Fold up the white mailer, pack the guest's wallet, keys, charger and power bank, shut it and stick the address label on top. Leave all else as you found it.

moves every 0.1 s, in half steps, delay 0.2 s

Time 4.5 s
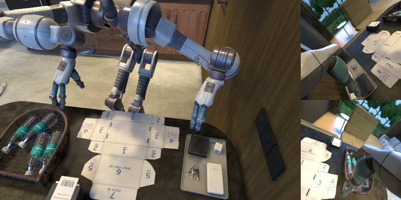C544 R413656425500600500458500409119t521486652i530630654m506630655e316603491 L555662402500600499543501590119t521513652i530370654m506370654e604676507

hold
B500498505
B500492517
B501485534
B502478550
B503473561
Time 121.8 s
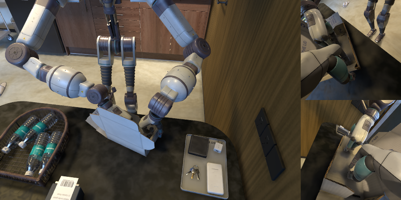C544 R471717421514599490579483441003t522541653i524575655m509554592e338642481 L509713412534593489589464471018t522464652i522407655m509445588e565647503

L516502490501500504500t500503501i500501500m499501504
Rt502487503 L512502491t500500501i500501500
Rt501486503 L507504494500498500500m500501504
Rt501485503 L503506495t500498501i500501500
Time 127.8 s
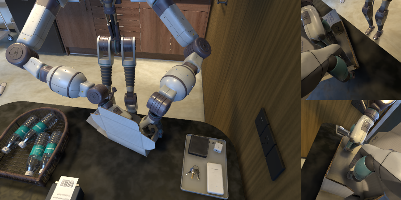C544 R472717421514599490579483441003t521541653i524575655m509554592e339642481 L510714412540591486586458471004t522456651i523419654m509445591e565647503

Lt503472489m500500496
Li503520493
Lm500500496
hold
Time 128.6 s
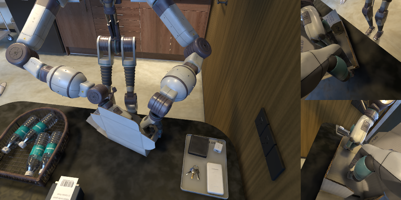C544 R472717421514599490579483441003t521541653i524575655m509554592e339642481 L511714412539591486586459471000t522453651i524425652m509441585e565647503

L498500498503500505500
L498498498502500508500
L500498498502498508500t504473488m500501498
L502498498504498507500i503517493
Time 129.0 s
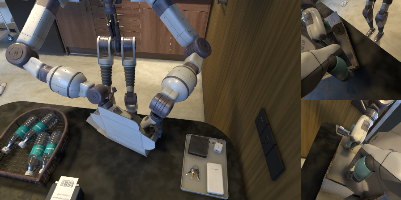C544 R472717421514599490579483441003t522541653i524575655m509554592e338642481 L510714412535593488588463470000t522453651i524427652m509441583e565647504

Li503516493
L499498496501498504500t505472488
L499498496501498504500
hold
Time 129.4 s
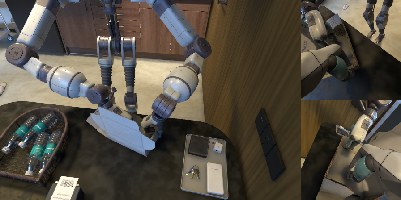C544 R472717421514599490579483441003t522541653i524575655m509554592e338642481 L510714412532594489589466470000t522453651i525428652m508440583e566647504

Rt498485503 Lm500502499
Li502515494
hold
L500504498500498502500
L500510500500498500500
L500516500500498498500
L500522500501498496500t506472487
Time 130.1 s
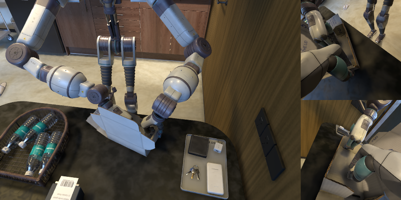C544 R472717421514599490579483441003t521541653i524575655m509554592e339642481 L510714412532594488589466470000t522453651i525428652m508440583e566647504

L500528500m500502499
L500534502499500496500m500502499
L500534502t503473489i503517493m500502499
Rt500484503 L502532502
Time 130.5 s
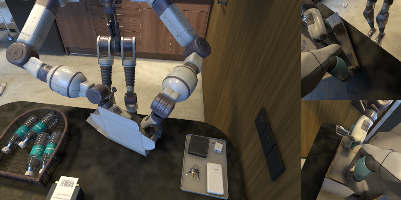C544 R472717421514598490579483441002t521542653i524575655m509554592e339642481 L510714412535593487588463470000t522454651i525429651m508441582e565647504

Lm500502498
hold
hold
Rt501483504 L504530501
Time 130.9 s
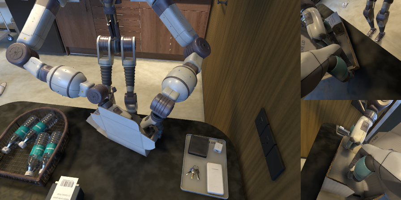C544 R472717421514598490579483441001t521543653i524575655m509554592e339643481 L510715412534593487588464470000t522455651i525431650m508442581e565647504

L504532501
Rt501482503 L504534501
L504536501
Rt501481503
Li502513495m500502499
L504534501501498496500
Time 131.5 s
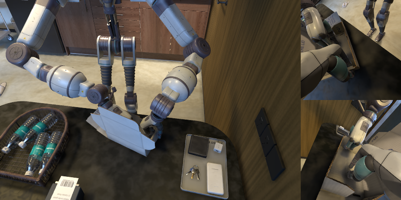C544 R472717421514598490579482441002t521543653i524575655m509554592e339643481 L510715412534593487588464470000t521456652i525432649m508442579e565648504

Rt502481503
Rt502480503
L506534501
L506536501
L506538501
L506540501
Rt502480503
Rt502479503
hold
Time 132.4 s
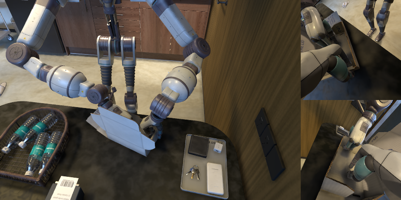C544 R472717421514598489579482441002t521542653i524575655m509554592e339643481 L510716412534593487588464470000t521456652i525432649m509443578e565648504

hold
L506526501t504473490i502510497m500501500
L506514501t503479493i501505500
L506502499t503483495i500501501
L504492499t502488497i500500501
L504490499t501496499i500501499m500501500
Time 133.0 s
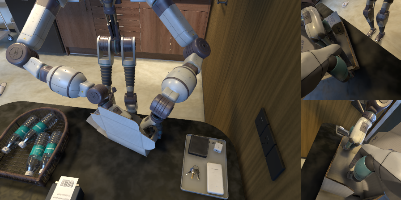C544 R472717421514598490579482441003t522541653i524575655m509554592e338643481 L510716412534593487588463470000t521456652i526431650m508442579e565648504

Rt500481503 Lt500501500m500500499
Rt499481502 Li500501499m500501499
Rt498482502 Lt500501499i500501499m500501499
Rt498483502 Lt500501500i500501499
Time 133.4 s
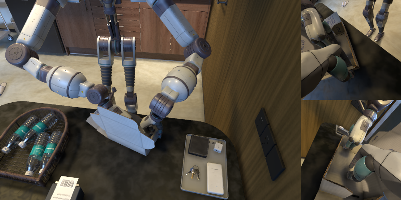C544 R472716420514598490579483441005t523539653i524575655m509554592e338642481 L510714412536593487588462470002t521457652i525428651m508441579e565647504

Lt500503500i500499500m500501501
Rt498484503
Rt498485503 L504506501502500502500
L504496499504500509500i500501499
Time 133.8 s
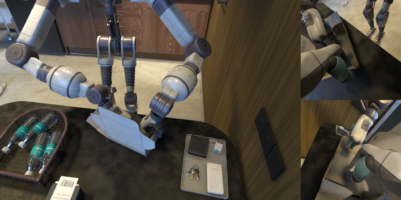C544 R472717421514598490579483441005t523539653i524575655m509554592e339642481 L510713412536593487588462471004t521459652i525426651m508442579e566647504

Rt498485502 L506486499508500517500t501502502i498488504m500503514
Rt498486502 L507486496509502521500t501499502
L505492495509508521500t501497501i498490503
Rt498486502 L505502493511514520500t500494500m500500504
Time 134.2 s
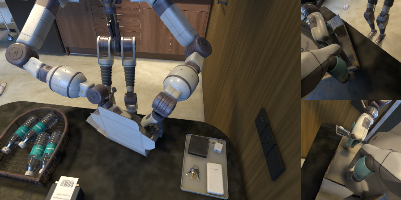C544 R472716421514598490579483441005t522540653i524575655m509554592e339642481 L510710412528595490590470470008t521461653i524419653m509445586e567646504

Rt498486503 L504506491511516520500t500494500
Rt498486503 L505508493507510513500t500495500
Lt500495500
Rt498487502 L502510498t500496500
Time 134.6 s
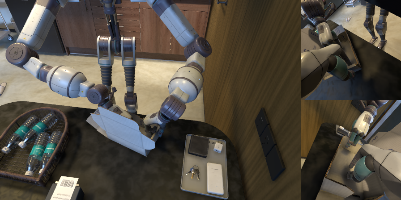C544 R472717421514598490579483441004t522541653i524575655m509554592e338642481 L510709411513599493590485460005t521455653i523413655m509446592e565646502

Lt500499499i500502500
Lt500496498i500506499m500500499
Lt501492497i501509498m500500496
L502514498t501490497i501509498
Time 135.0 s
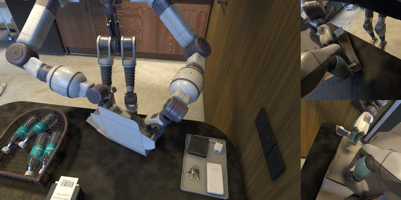C544 R472717421514599490579483441003t521541653i524575655m509554592e338642481 L510709411513599493590486459003t522453653i523414655m509446592e565646502

L502518498i501506499m500500496
L500522500m500500496
L498526500t500492497i500503499m500500496
L500528500t501491497m500500497
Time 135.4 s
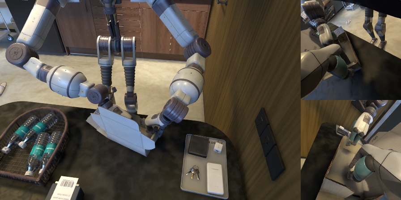C544 R472717421514599490579483441004t521541653i524575655m509554592e339642481 L511710411513599493590486459000t522450652i524423653m509445586e565646502

L502530500i500501500m500500497
L502532500m500500498
L504532499i500501500m500501499
L504530499m500502500
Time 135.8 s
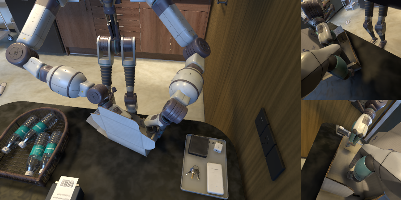C544 R472717421514598490579483441003t521542653i524575655m509554592e339642481 L510712411513599493590485459000t522452653i524425653m509442579e564647502

hold
Rt499486503
hold
hold
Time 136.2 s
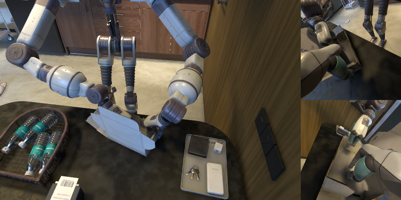C544 R472717421514598490579483441002t521542653i524575655m509554592e339643481 L510712411514599492590484459000t522454653i524426653m509442577e564647502

hold
Rt500485503
hold
hold
Rt500484503
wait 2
L508528498
L508530498
hold
Rt500484503
R503504495 L503506495500500500500
Rt500483503
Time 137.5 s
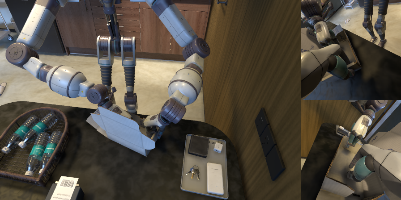C544 R471717421514598490579482441002t521542653i524575655m509554592e339643481 L510713411514599491590484459000t522454653i524426653m509442577e564647502

R501506496
Rt499491501 Lt500489497
Rt499495501
R497516503t499498500 L500512500505498503500
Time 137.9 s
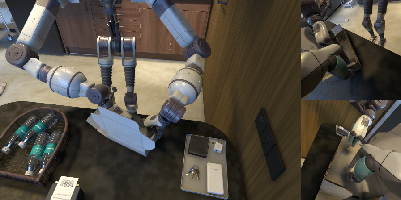C544 R472716420514599490579483441012t522532655i524575655m509554592e339642480 L510712410515598490589482459000t522452653i524425653m509442577e565647503

R493528504t499500500 L502528502509498504500
R491540504t499501500 L502542502512498506500
R493542504t499502500 L504544501
R496540499t499500500 L504546501
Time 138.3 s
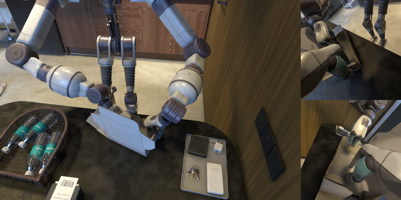C544 R471716421514598490579483441010t522534655i524575655m509554592e338642481 L510712411513599492590485459000t522453654i524425653m509442577e563647502

Rt500498500 L506546501
L506546501
hold
R504506491500500500500t500496502 L504508491502500502500
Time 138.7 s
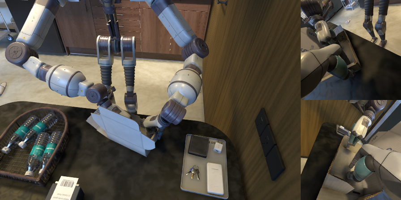C544 R470717422513599490579484441004t521541653i524575655m509554592e338642481 L509713411513599492590485459001t521456654i524426653m509444574e563648502

R504506491t501496502
hold
hold
Rt501499500
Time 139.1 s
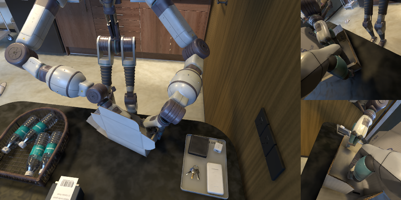C544 R471716421513599491579485441005t521539654i524575655m509554592e338642480 L510713410513599491590484459001t521455654i524426653m509443575e564648502

R500512500 L502514502
R500522498t500499500 L503530505507498503500
R500532498500502498500 L504548509509498502500
R498536500t499500500 L506552509
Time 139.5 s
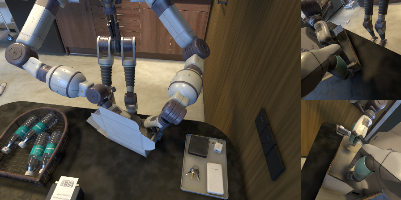C544 R471716421513599490579484441006t522539654i524575655m509554592e338642481 L510713410513599492590485459001t521455654i524426653m509443575e563648502

R500534498500500498500t499500500
hold
Rt500497502 Lt502484495
hold
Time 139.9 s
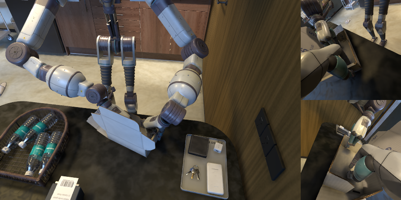C544 R470717422514598490579483441002t522543652i524575655m509554592e338643482 L509714410513599492590485459002t520458654i524426653m509444573e562648501

Rt500496502
hold
hold
Rt500494502
hold
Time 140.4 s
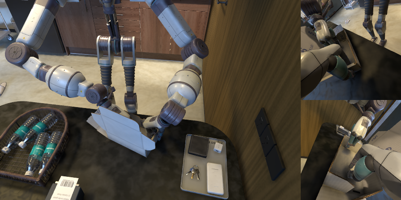C544 R470717422514599491579483441002t521543653i524575655m509554592e338642481 L509714410514599492590484459002t520458654i524426653m509444573e562648501

hold
Rt500493501
hold
hold
Rt500493502
hold
hold
hold
Rt500493502
hold
hold
hold
hold
Rt500493502
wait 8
Rt500493502
hold
hold
hold
hold
Rt500492502
hold
hold
hold
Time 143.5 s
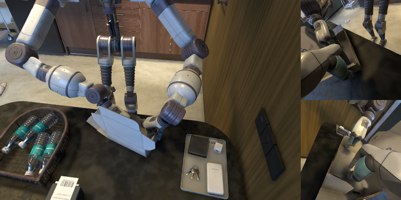C544 R470717422514599490579483441003t522541653i524575655m509554592e338643481 L509714410514599492590484459002t520458654i524426653m509444573e562648501

Rt499492501
hold
hold
R501534496
hold
Rt499493502
hold
hold
hold
hold
hold
Rt500493502
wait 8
Rt499494502
hold
hold
Rt499493502
hold
hold
hold
hold
hold
hold
hold
Rt499492501
hold
hold
hold
hold
hold
Rt499493502
hold
hold
hold
hold
hold
hold
R501518496t499489502i499504500 L509538504t502481494i500504499m500500506
R501498496500504498500t499484502i499507500 L509534504t504470489i502514495m500500508
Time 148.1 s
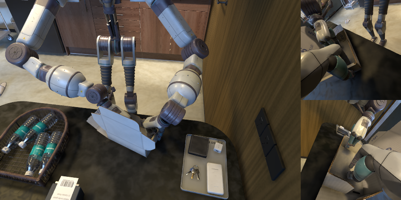C544 R470717422514599490579483441003t521541653i524575655m509554592e338643481 L509714410514599492590484459002t520458654i524426653m509444573e562648501

R500460502503512495500t499479502i499510500e485500514 L509528502t505461483i504522491m500500507
R495424513508520492500t500477501i499511500e477494515 L507524503m500500506
R490406521512526491500t501486499i499511500e473496518 Lt505462483i503517492
R482414531516530490500t501499499e472502523 L499524506m500500505
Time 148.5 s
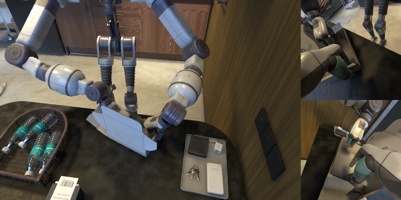C544 R470707423516598492573483434028t520522655i523585655m509554592e335642483 L510714410513599493590485459000t520454653i525431651m509444574e563648501

R470432538515530486500t500506499e461510537
R457456545514530482500e449518555
R443484556514528480500
R432498561514528478500t500502500
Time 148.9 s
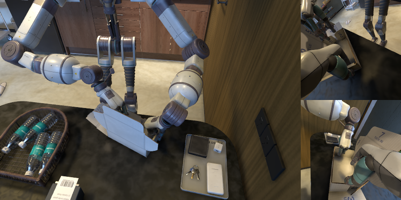C544 R464691431525597498556484418031t521522654i522593655m509554592e326644490 L510714410512599493590486459000t520455654i525432651m509444574e563647501

R426506564514528478500
R426508564513528477500
R429510565511526477500e430512608
R428514563512526479500e433504610
